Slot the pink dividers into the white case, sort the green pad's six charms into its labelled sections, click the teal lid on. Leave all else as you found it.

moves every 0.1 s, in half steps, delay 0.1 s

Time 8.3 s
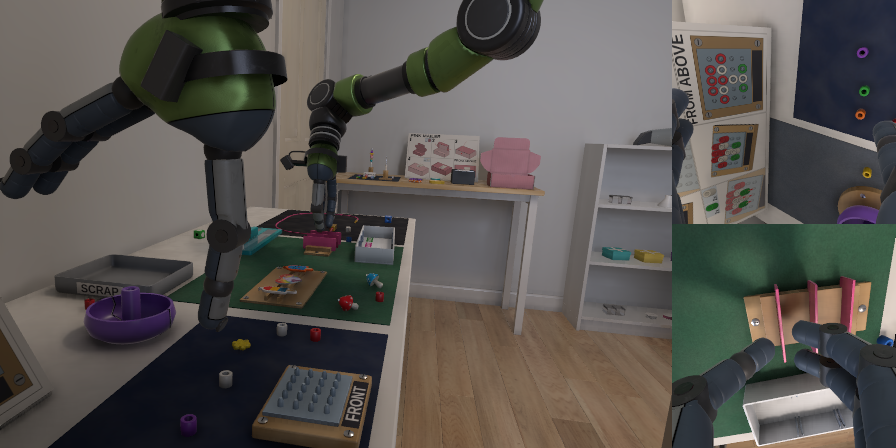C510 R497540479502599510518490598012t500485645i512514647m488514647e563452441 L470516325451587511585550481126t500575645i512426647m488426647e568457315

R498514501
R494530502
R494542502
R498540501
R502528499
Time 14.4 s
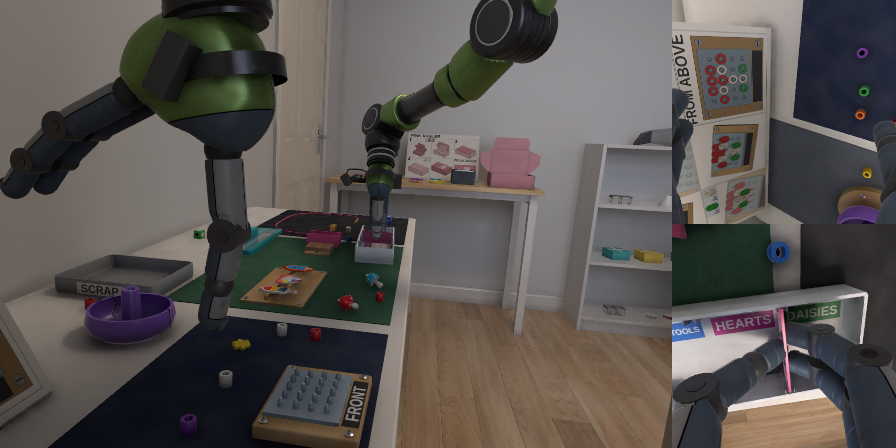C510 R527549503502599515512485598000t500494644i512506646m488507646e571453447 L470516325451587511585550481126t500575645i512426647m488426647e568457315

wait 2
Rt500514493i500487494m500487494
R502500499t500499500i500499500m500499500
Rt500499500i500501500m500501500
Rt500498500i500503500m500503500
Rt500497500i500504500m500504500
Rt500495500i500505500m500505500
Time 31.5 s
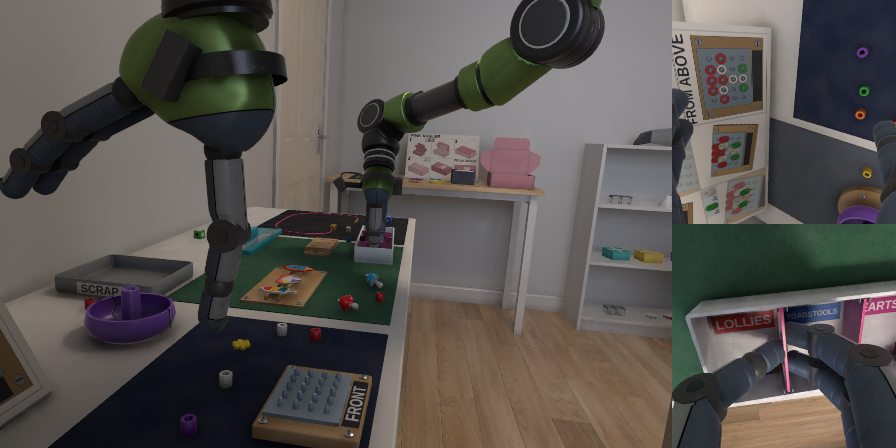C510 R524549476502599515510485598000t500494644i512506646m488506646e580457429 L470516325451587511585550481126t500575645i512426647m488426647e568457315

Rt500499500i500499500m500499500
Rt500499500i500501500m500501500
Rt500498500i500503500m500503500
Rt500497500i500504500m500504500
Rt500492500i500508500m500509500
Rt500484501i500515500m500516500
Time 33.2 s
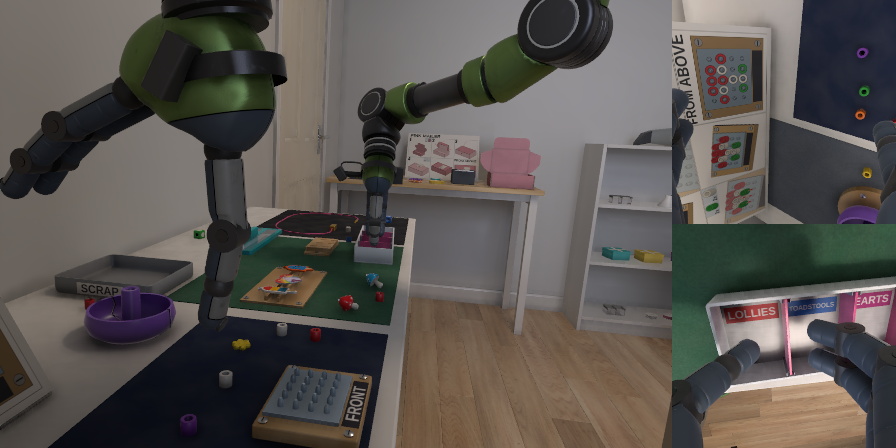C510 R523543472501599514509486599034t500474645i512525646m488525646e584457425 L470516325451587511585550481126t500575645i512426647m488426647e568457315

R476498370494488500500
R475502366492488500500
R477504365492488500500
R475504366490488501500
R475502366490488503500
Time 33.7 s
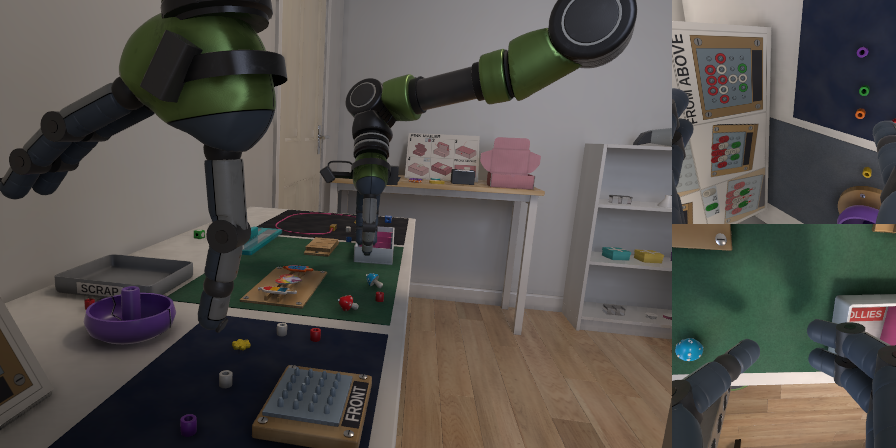C510 R517543445501600510501490600034t500474645i512525646m488525646e590457421 L470516325451587511585550481126t500575645i512426647m488426647e568457315

R475502366490488503500
R475502366490488503500
R475502366490488501500
R474502370492490500500
R476502378492490500500
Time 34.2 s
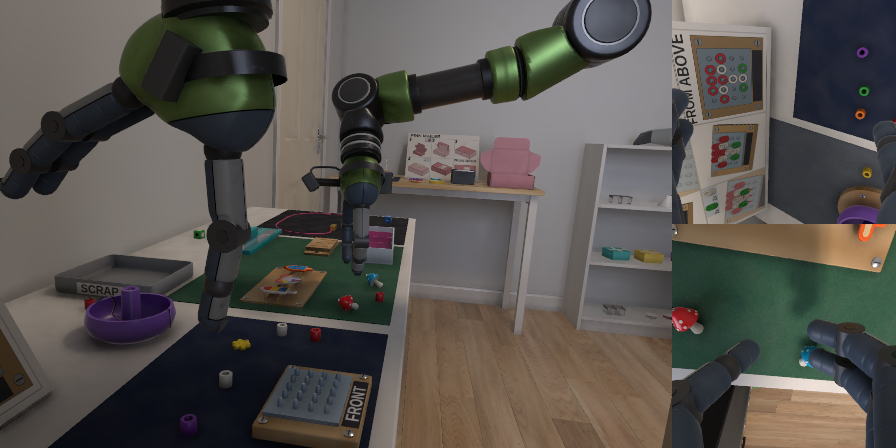C510 R511543417500600504492496600034t500474645i512525646m488525646e589457423 L470516325451587511585550481126t500575645i512426647m488426647e568457315

R481502404492492500500
R491502442
R495500474496498501500
hold
hold
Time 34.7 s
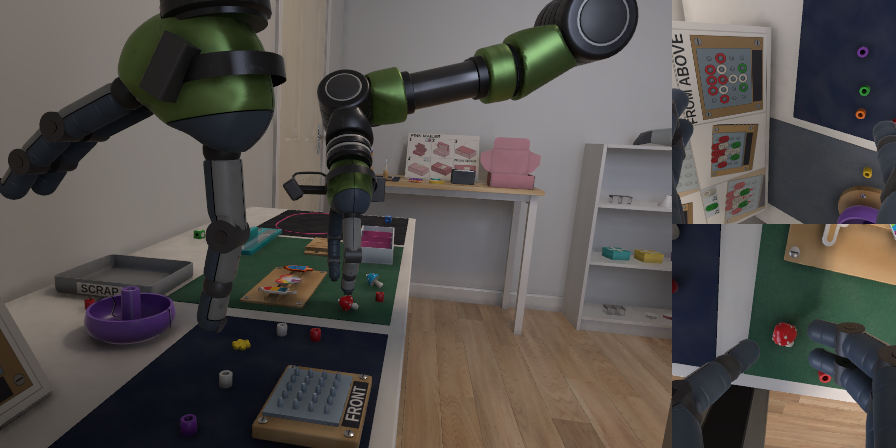C510 R507544402500600501488499599034t500474645i512525646m488525646e586457423 L469516324452587511585550481126t500575645i512426647m488426647e568457315

hold
hold
hold
R501500502
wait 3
R504516501
R507532502
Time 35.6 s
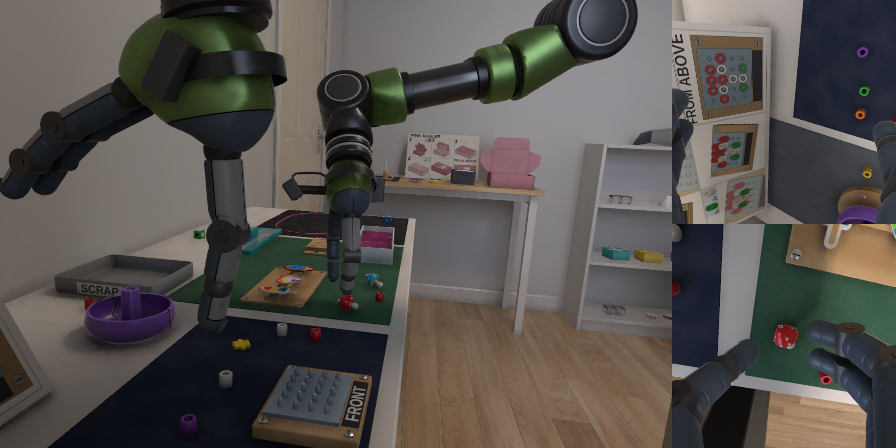C510 R507544402500600500488500599034t500474645i512525646m488525646e586457423 L470516324451587511585550481126t500575645i512426647m488426647e568457315

R507542502
R504538501
R500526500
hold
hold
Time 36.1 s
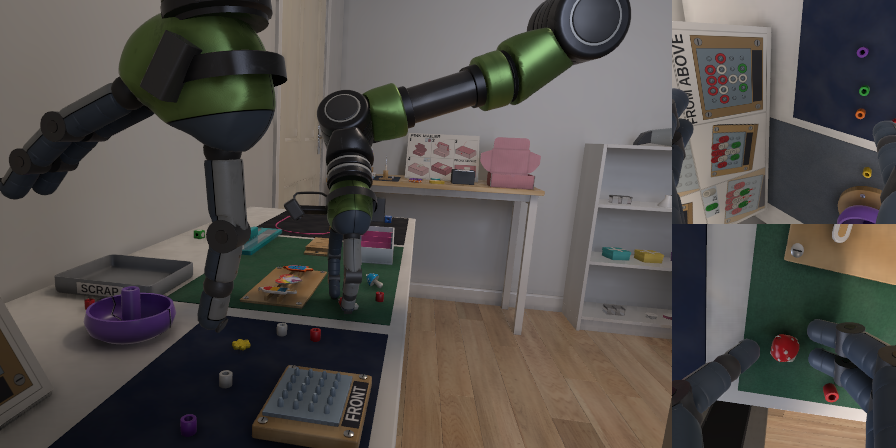C510 R508551402500600500488500599034t500474645i512525646m488525646e583457423 L470516325451587511585550481126t500575645i512426647m488426647e568457315

hold
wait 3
R504498499
hold
hold
hold
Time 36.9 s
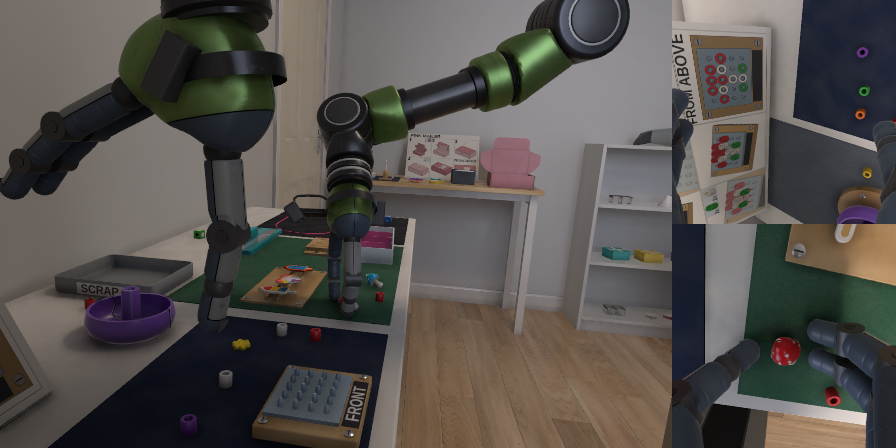C510 R508551402500600500488500599034t500474645i512525646m488525646e583457423 L470516324451587511585550481126t500575645i512426647m488426647e568457315

Rt500504500i500496500m500496500
Rt500505500m500495500
Rt500505500i500496500
Rt500505500i500496500m500495500
Rt500505500i500496500m500495500
Rt500505500i500496500m500495500
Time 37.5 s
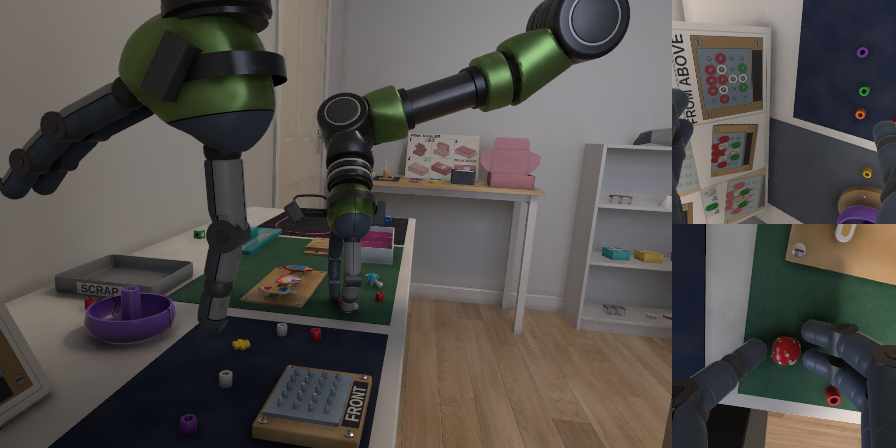C510 R508551402500600500488500599022t500480645i512520646m488519646e583457423 L470516324451587511585550481126t500575645i512426647m488426647e568457315

Rt500505500i500496500m500495500
Rt500505500i500496500m500495500
Rt500505500i500496500m500495500
Rt500499500i500496500m500499500
R502500501t500499500i500496501
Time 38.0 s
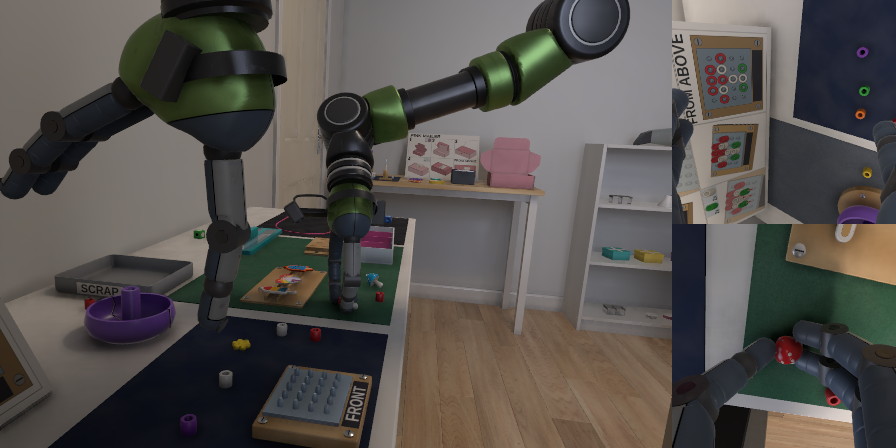C510 R508551402500600500488500599011t500486646i512514646m488514647e583457423 L470516324451587511585550481126t500575645i512426647m488426647e568457315

Ri500496500m500500499
Ri500495500
Ri500494500
Rt500503498i500499499m500498499
Rt500507497i500497498m500495499
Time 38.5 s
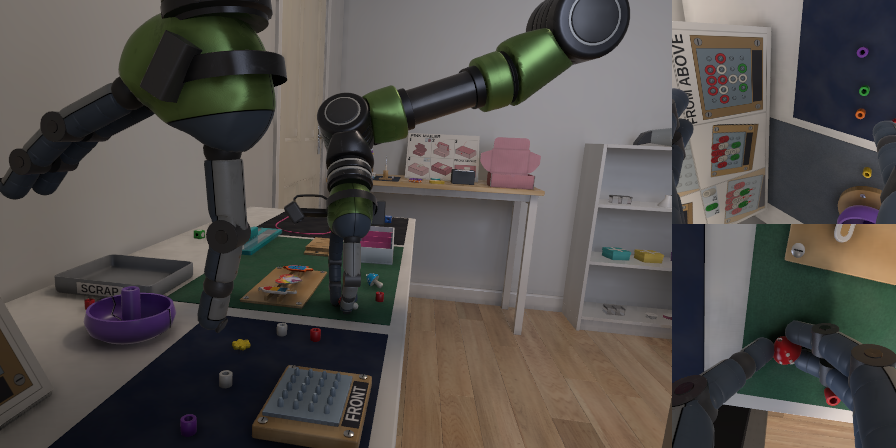C510 R508551402500600500488500599010t500484646i512509647m488514646e583457423 L470516324451587511585550481126t500575645i512426647m488426647e568457315

R502498499
R502490499i500496498
R502482499m500495498
R502468499
R502460499
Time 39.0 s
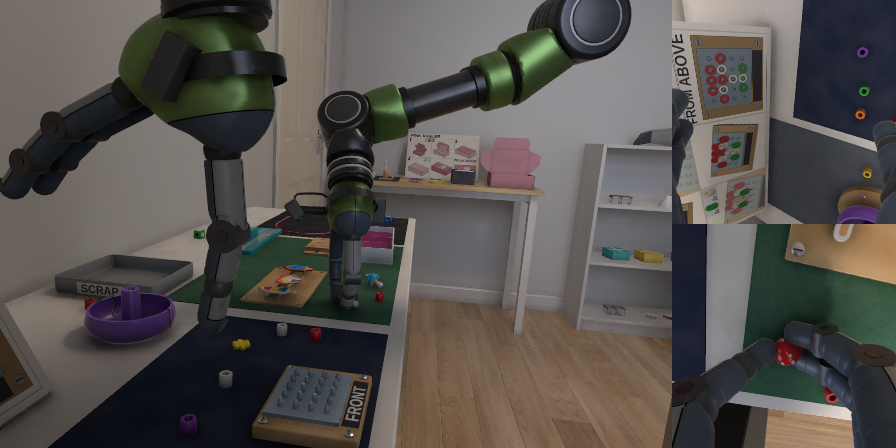C510 R508550402500600500488500599008t500486645i512509646m488514647e584457423 L470516324451587511585550481126t500575645i512426647m488426647e568457315

R502466499
hold
hold
hold
hold
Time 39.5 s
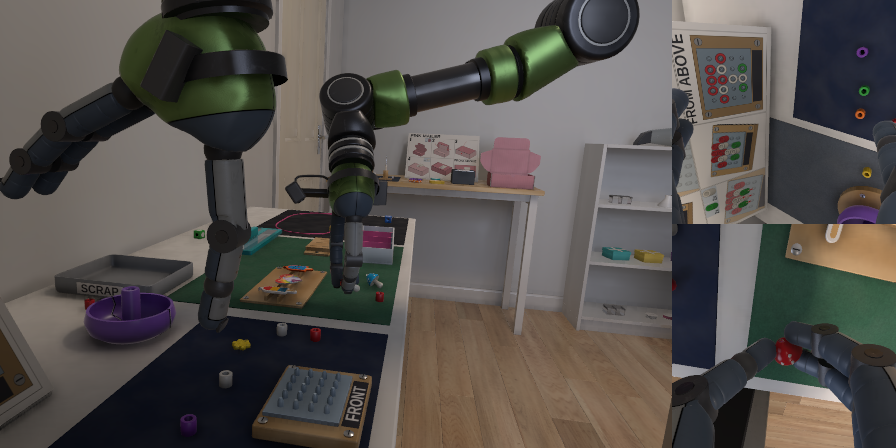C510 R508545402500600500488500599007t500486645i512509646m488513646e586457423 L470516324451587511585550481126t500575645i512426647m488426647e568457315

R508494529500502500500
R514488560500504500500
R521482596500508500500
R526478617500510500500
R530478631500512500500m500494498
R531478635502512499500t500506498i500496498
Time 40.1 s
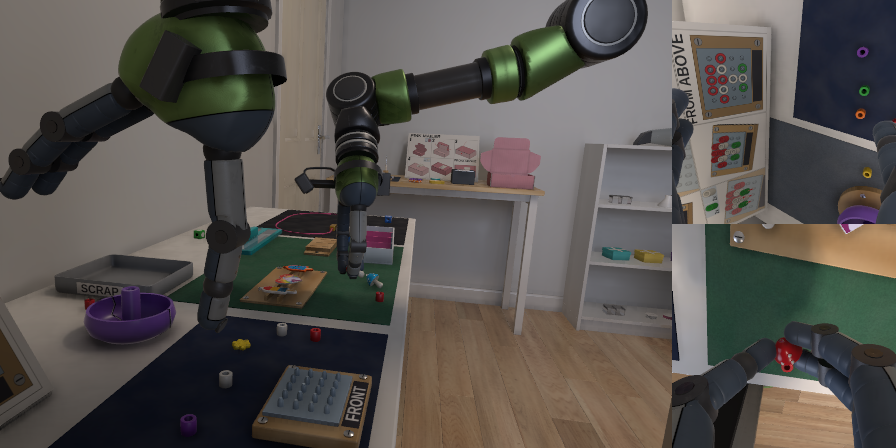C510 R512542417500600500492500600007t500486645i512509646m488513646e591457422 L470516324451587511585550481126t500575645i512426647m488426647e568457315

R532480636502512499500t500507498i500495498m500493497
R532484636501512498500
R532488636501512498500
R532490636503512497500
R530494639504512499500
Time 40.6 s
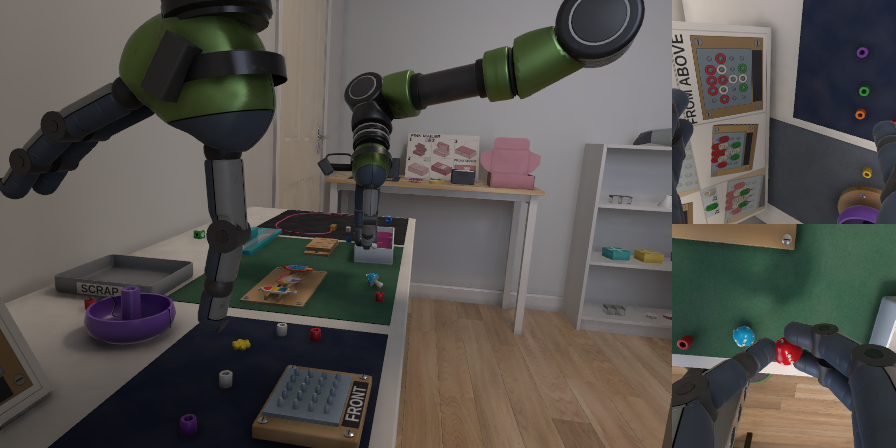C510 R517539443500600499500501600007t500487645i512509646m488513646e590457421 L470516324451587511585550481126t500575645i512426647m488426647e568457315

R530496639504512499500
R532500638502512499500
R531502635502512499500
R526514615502510499500
R519526588
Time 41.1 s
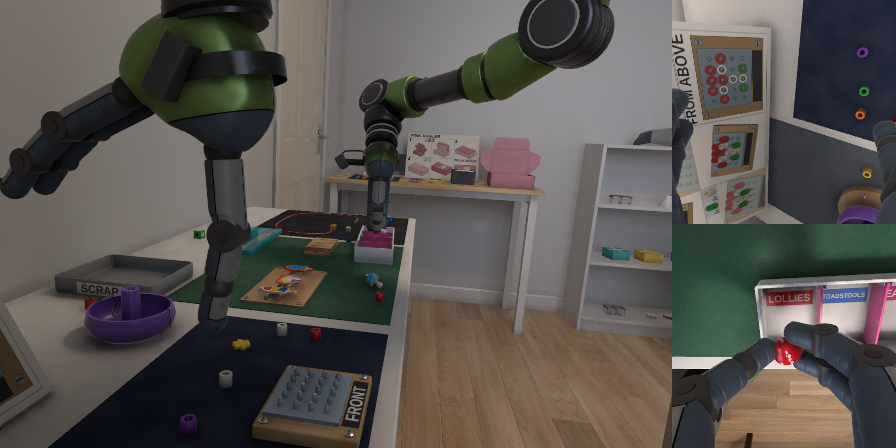C510 R525538474500600500510500600007t500487645i512509646m488513646e580457431 L470516325451587511585550481126t500575645i512426647m488426647e568457315

R514538552501504498500
R509542525
R504530507
R502516499t500504498i500497499m500495498
hold
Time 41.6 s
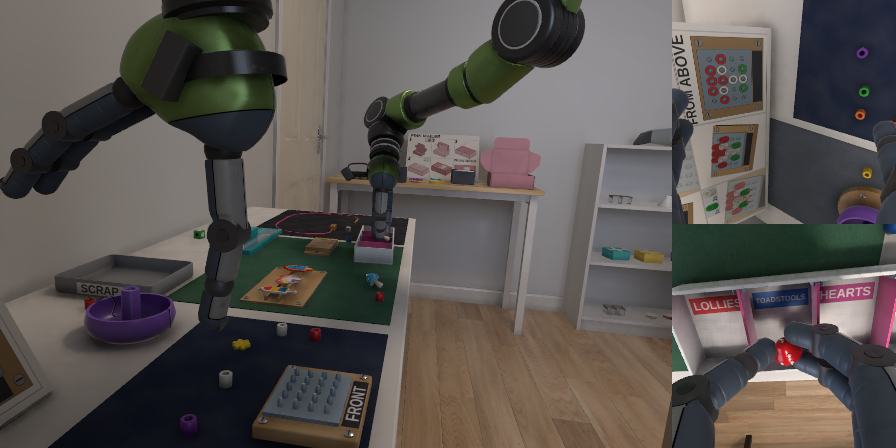C510 R527546483501600500512500599007t500487645i512509646m488513646e576456437 L470516325451587511585550481126t500575645i512426647m488426647e568457315

hold
Rt500505499
hold
Rt500502499i500499499m500497499
Rt500500499i500499500m500499500
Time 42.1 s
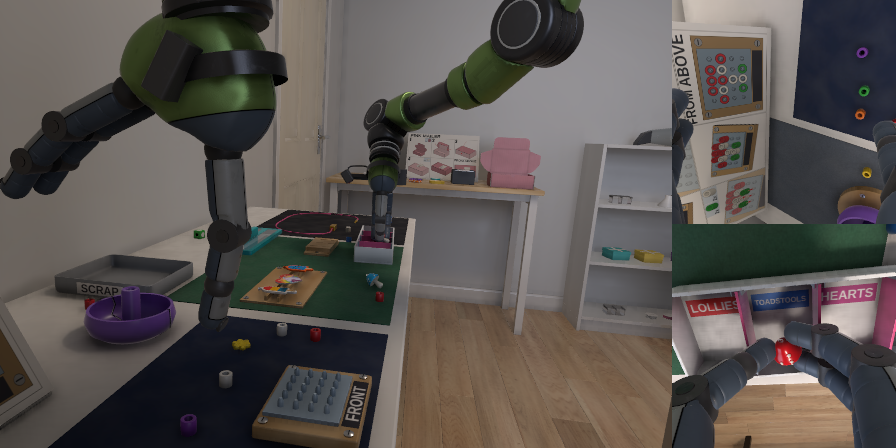C510 R527546483501600501512499599008t500486645i512509646m488513646e576456437 L470516325451587511585550481126t500575645i512426647m488426647e568457315

Rt500498499i500502500m500502500
Rt500497500i500503500m500503500
Rt500496500i500504500m500504500
Ri500505500
Ri500507500
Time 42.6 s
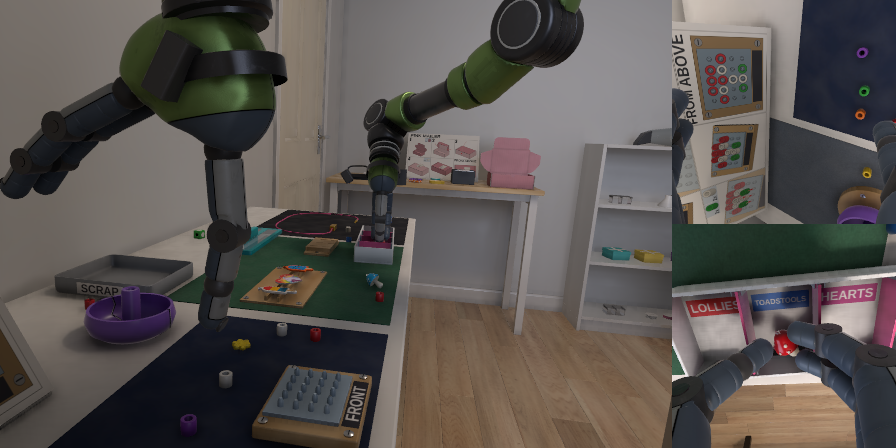C510 R527546483501600501512499599015t500482645i512512646m488517646e576456437 L470516325451587511585550481126t500575645i512426647m488426647e568457315

Rm500501500
R502494499m500501500
R502486499
R499478482
R495472448501502502500
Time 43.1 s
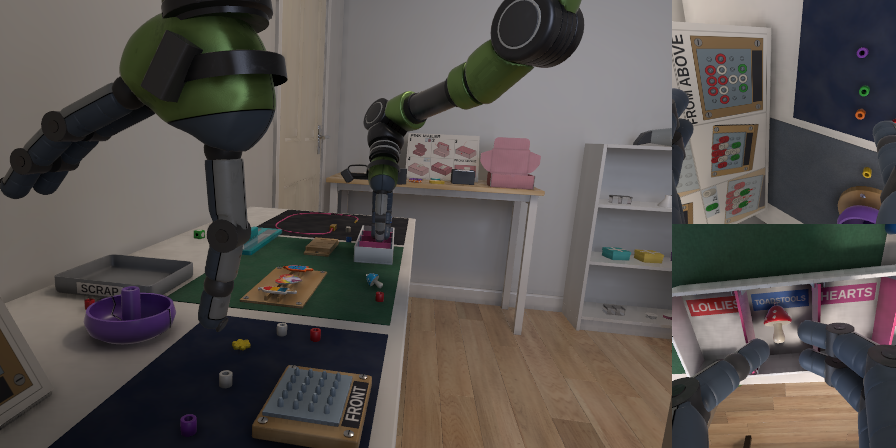C510 R527545483501600501512499599020t500481645i512518646m488518646e576456436 L470516325451587511585550481126t500575645i512426647m488426647e568457315

R491476409501504502500t500499500
R489488379501506502500
R485498365499508502500
R486504359498508501500
R485506357498508501500
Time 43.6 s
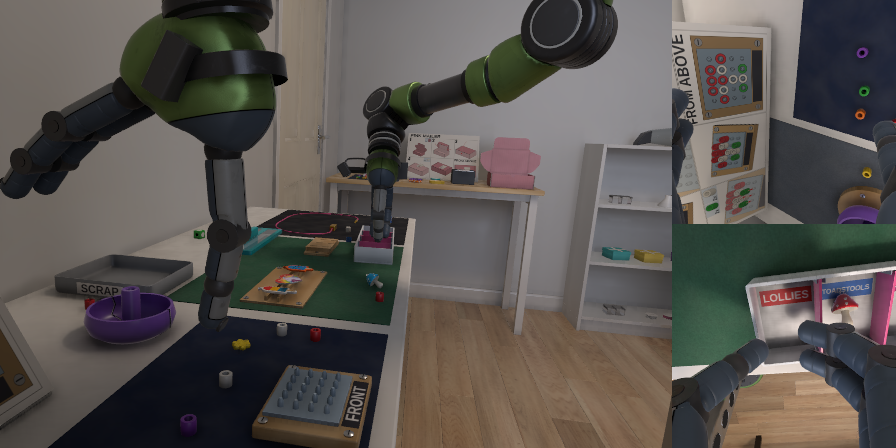C510 R524542463501600501516499599021t500480645i512519646m488518646e587457423 L470516325451587511585550481126t500575645i512426647m488426647e568457315

R485506357499508502500
R487506363499508502500
R488504375499508502500
R491504403
R495502441
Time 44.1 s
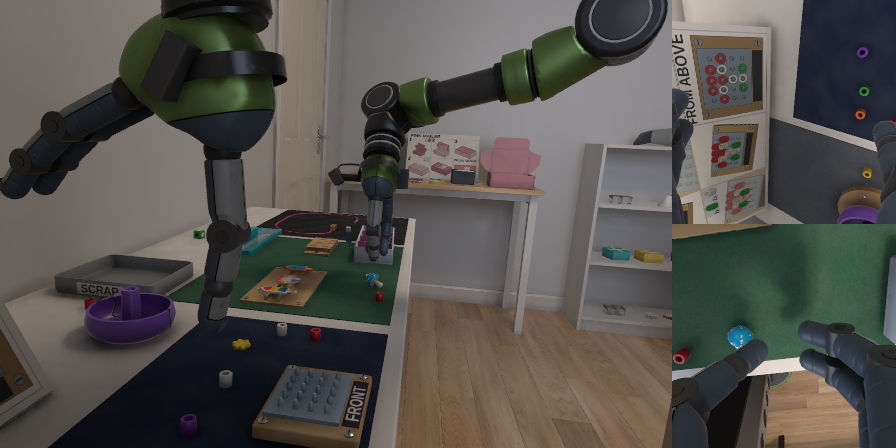C510 R520543435500600501521499598021t500480645i512519646m488518646e598456418 L470516325451587511585550481126t500575645i512426647m488426647e568457315

hold
hold
hold
hold
R500516500t500495500i500506500m500506500
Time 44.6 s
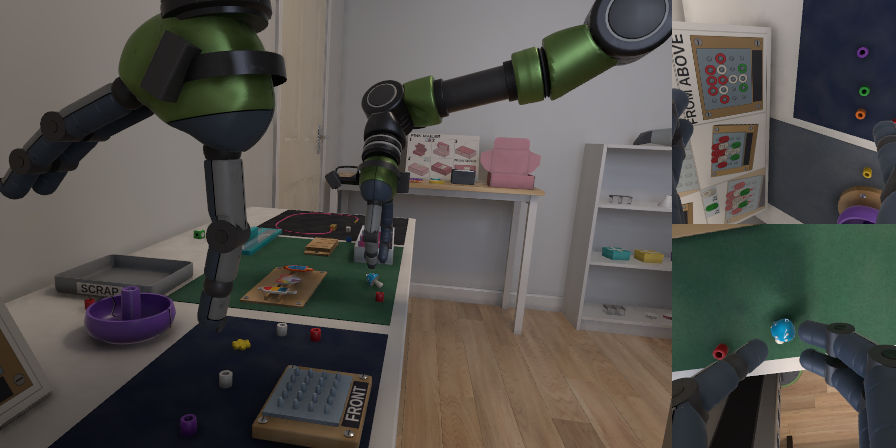C510 R519543430500600501522499598021t500480645i512519646m488518646e599456418 L469516325451587511585550481126t500575645i512426647m488426647e568457315

R498532501498502501500t500494500i500507500m500507500
R496544501
R498542501
R500530500
R502514499
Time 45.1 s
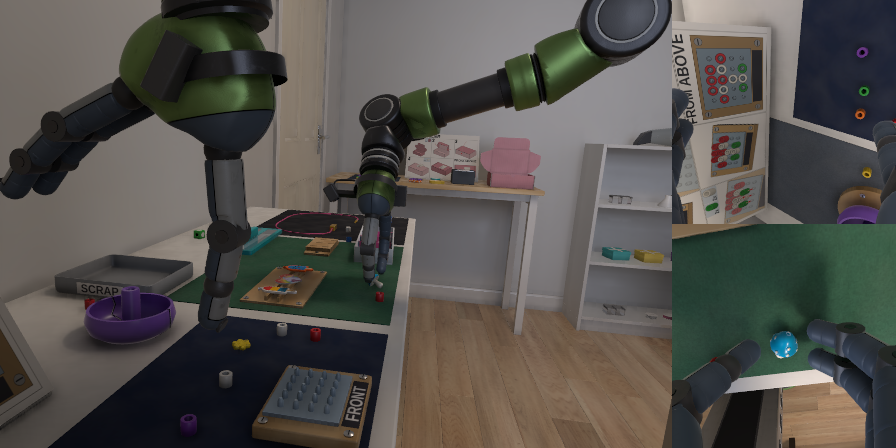C510 R519550430500600500523500597034t500474645i512525646m488525646e595457420 L470516325452587511585550481126t500575645i512426647m488426647e568457315

hold
hold
Rt500503500i500497500m500496500
Ri500496500m500495500
Rt500503500i500496500
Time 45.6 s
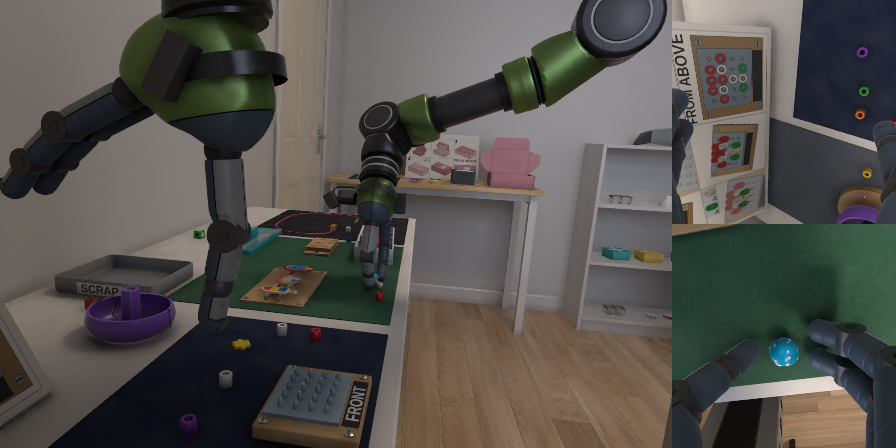C510 R519551430500600500523500597033t500475645i512525646m488524646e595457420 L470516325451587511585550481126t500575645i512426647m488426647e568457315

Rt500504500i500496500m500495500
Ri500496500m500495500
Rt500503500i500496500m500495500
Rt500503500i500496500m500495500
Rt500503500i500496500m500495500
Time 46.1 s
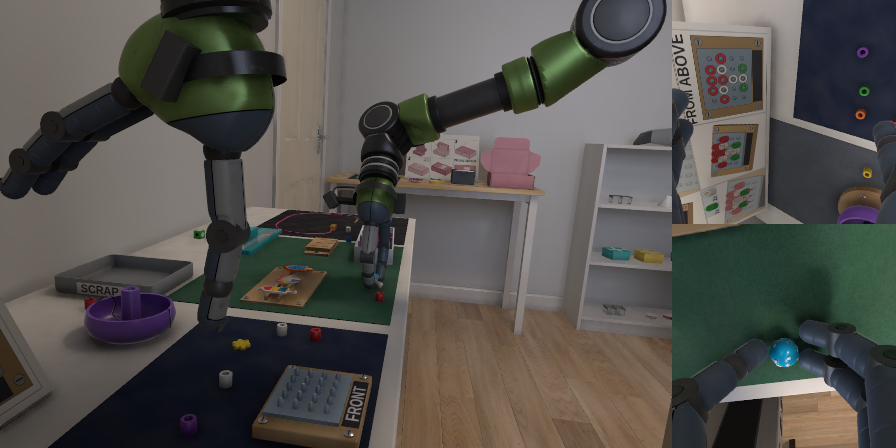C510 R519551430500600500523500597020t500480645i512518646m488516647e595457420 L470516325451587511585550481126t500575645i512426647m488426647e568457315

Rt500499501i500496501m500500499
Ri500496501m500501500
Ri500495500
Ri500494500
Ri500494500
